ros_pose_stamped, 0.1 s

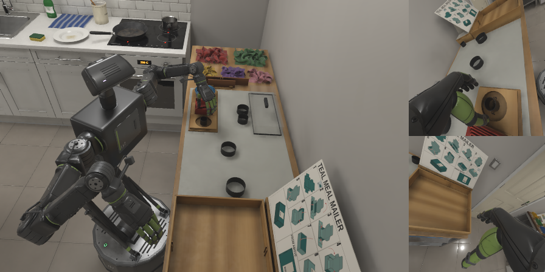R 433 -372 308, 0 0 -100, 100 0 0, 96, tips 15 -12 123, 21 106 124, 4 106 125, -13 107 122, -28 104 102. L 257 449 125, 1 0 -100, -88 48 -1, 74, tips 15 -2 124, 21 -91 126, 4 -91 126, -12 -92 121, -28 -90 108. Base. Camera 770 -729 1140, -28 67 -69, 90 43 5
right_pose: {position: {x: 0.4331, y: -0.3724, z: 0.3084}, orientation: {x: -0.707, y: -0.707, z: 0.000, w: 0.001}}
right_gripper: {position: 0.0960}
right_thumb: {thumb_x: 0.0149, thumb_y: -0.0120, thumb_z: 0.1231}
right_index: {index_x: 0.0211, index_y: 0.1056, index_z: 0.1242}
right_middle: {middle_x: 0.0039, middle_y: 0.1063, middle_z: 0.1253}
right_ring: {ring_x: -0.0126, ring_y: 0.1067, ring_z: 0.1216}
right_little: {little_x: -0.0282, little_y: 0.1043, little_z: 0.1022}
left_pose: {position: {x: 0.2567, y: 0.4490, z: 0.1245}, orientation: {x: -0.510, y: 0.860, z: -0.002, w: 0.004}}
left_gripper: {position: 0.0744}
left_thumb: {thumb_x: 0.0154, thumb_y: -0.0018, thumb_z: 0.1242}
left_index: {index_x: 0.0214, index_y: -0.0914, index_z: 0.1256}
left_middle: {middle_x: 0.0040, middle_y: -0.0911, middle_z: 0.1256}
left_ring: {ring_x: -0.0122, ring_y: -0.0918, ring_z: 0.1214}
left_little: {little_x: -0.0276, little_y: -0.0904, little_z: 0.1083}
base: {forward: 0.0000, left: 0.0000, turn_left: 0.000}

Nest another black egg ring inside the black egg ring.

right_pose: {position: {x: 0.4329, y: -0.3722, z: 0.3088}, orientation: {x: -0.707, y: -0.707, z: 0.000, w: 0.001}}
left_pose: {position: {x: 0.2567, y: 0.4491, z: 0.1309}, orientation: {x: -0.510, y: 0.860, z: -0.002, w: 0.004}}
left_gripper: {position: 0.0750}
left_thumb: {thumb_x: 0.0145, thumb_y: -0.0019, thumb_z: 0.1244}
left_index: {index_x: 0.0213, index_y: -0.0916, index_z: 0.1256}
left_middle: {middle_x: 0.0040, middle_y: -0.0920, middle_z: 0.1256}
left_ring: {ring_x: -0.0122, ring_y: -0.0919, ring_z: 0.1213}
left_little: {little_x: -0.0275, little_y: -0.0905, little_z: 0.1083}
base: {forward: -0.0002, left: 0.0002, turn_left: 0.000}
